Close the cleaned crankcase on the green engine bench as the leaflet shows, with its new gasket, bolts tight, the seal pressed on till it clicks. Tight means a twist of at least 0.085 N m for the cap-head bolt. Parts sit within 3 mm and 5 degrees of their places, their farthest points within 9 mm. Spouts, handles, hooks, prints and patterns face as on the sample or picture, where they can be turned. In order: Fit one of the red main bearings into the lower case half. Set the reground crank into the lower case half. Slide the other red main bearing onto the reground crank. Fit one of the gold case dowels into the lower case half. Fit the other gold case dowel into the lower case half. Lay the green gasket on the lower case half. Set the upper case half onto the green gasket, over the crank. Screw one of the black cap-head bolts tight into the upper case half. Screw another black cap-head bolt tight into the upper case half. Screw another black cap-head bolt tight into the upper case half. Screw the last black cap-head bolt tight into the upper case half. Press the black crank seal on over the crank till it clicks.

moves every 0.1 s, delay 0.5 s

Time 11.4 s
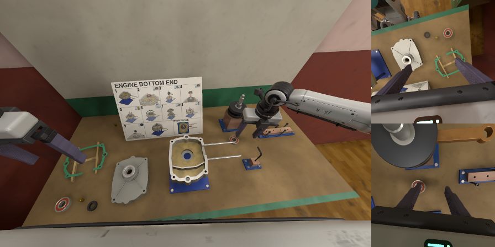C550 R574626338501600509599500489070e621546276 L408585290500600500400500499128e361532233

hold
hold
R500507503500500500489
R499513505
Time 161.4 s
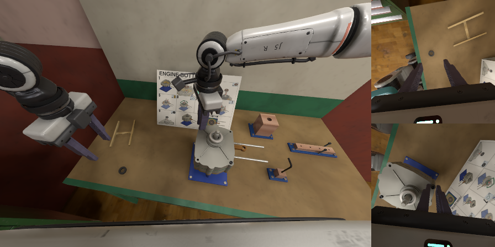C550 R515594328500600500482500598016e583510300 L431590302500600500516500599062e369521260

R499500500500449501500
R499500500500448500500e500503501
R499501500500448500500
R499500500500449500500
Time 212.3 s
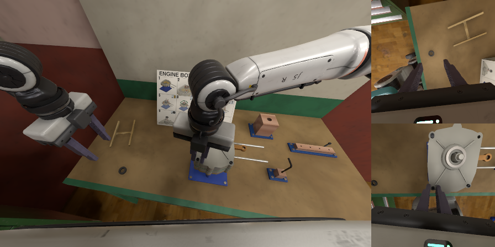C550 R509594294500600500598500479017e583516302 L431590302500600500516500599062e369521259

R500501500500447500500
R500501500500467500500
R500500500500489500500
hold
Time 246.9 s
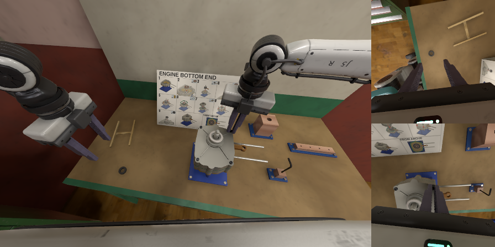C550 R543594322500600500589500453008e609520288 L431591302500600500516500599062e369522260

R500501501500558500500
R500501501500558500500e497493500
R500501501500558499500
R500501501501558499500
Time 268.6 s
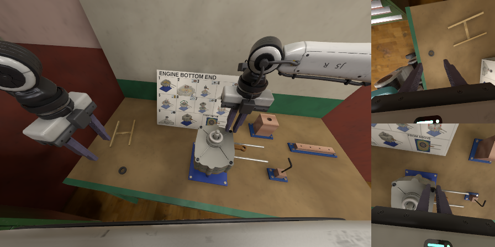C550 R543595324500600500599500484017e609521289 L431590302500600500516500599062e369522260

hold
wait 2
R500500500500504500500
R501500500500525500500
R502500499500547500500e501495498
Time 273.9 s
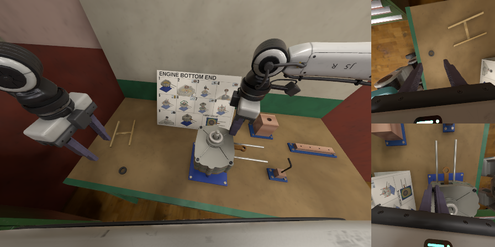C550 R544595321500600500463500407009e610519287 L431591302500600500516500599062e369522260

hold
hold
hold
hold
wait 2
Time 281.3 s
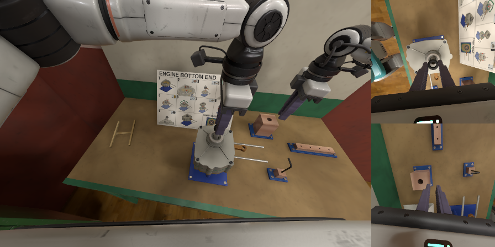C550 R599593339500600500463500407017e626524269 L526578312500600500516500599030e452507300

L500514500
L500511500
L500509500
L500508500
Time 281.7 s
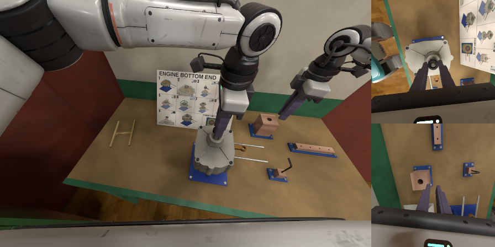C550 R599593338500600500463500407017e626524269 L526581313500600500516500599030e452509301

L500510500
R500501501 L499512500
L499514500
L499515500
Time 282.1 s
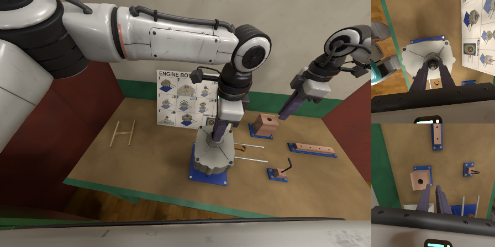C550 R599593339500600500463500407017e626524269 L526589313500600500516500599030e452513302

hold
hold
L499511500e501501500
L499507500e501498499
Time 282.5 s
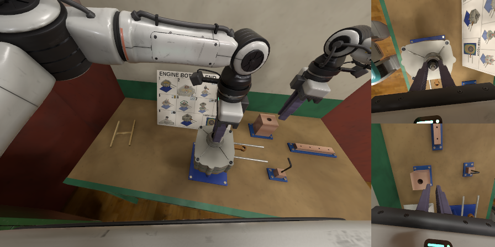C550 R599593339500600500463500407017e626524269 L526589313500600500516500599030e452513303

L499504500
L499500500500500501514
hold
hold
hold
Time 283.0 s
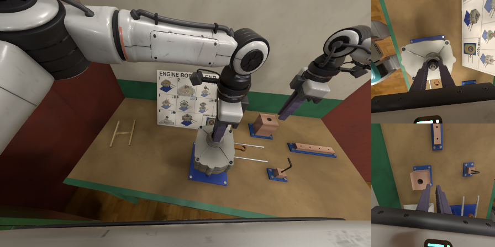C550 R599593339500600500463500407017e626524269 L526589313501600500516500599030e452513302

hold
hold
L500498500
L500490500
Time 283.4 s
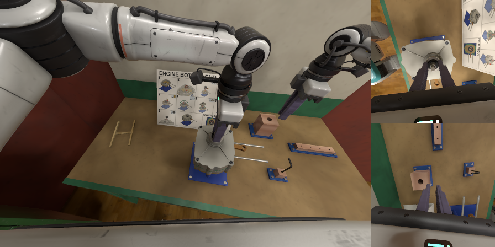C550 R599593339500600500463500407017e626524269 L526589312500600500516500599030e452512302

L499480500
L492467499
L484457498499500500540
L475456496499500500540e475477494
L470463495500500500540e470478493
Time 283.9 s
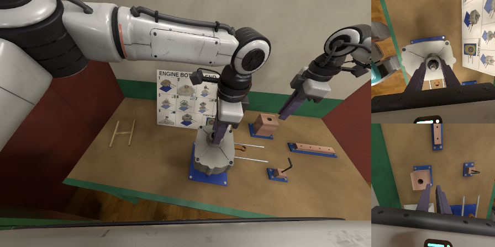C550 R599593339500600500463500407017e626524269 L526589312500600500516500599044e452512302

L474474496500500500540
L482485497500500500540
L491494498499500501527
hold
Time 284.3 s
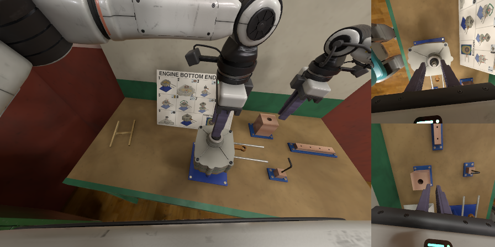C550 R599593339500600500463500407017e626524269 L522575312500600500516500599044e448506300

hold
hold
hold
hold
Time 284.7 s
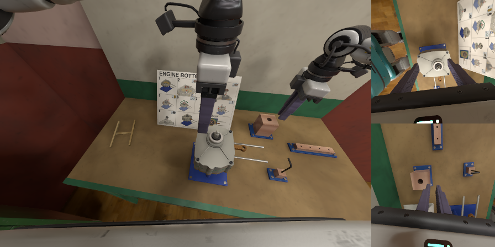C550 R599593339500600500463500407017e626524269 L512563310501600501516499599084e437499298

hold
hold
hold
hold
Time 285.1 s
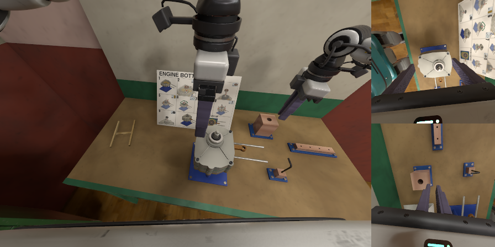C550 R599593339500600500463500407017e626524269 L511562310500600500516500599110e437499298

hold
hold
hold
hold
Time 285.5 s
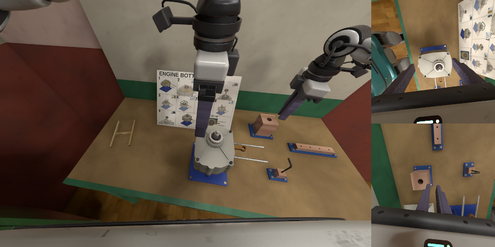C550 R599593339500600500463500407017e626524269 L511562310500600500516500599110e437499298

hold
hold
hold
hold
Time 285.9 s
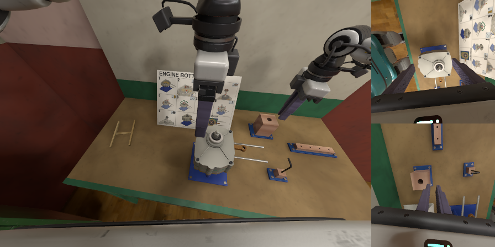C550 R599593339500600500463500407017e626524269 L511562310500600500516500599110e437499298

done
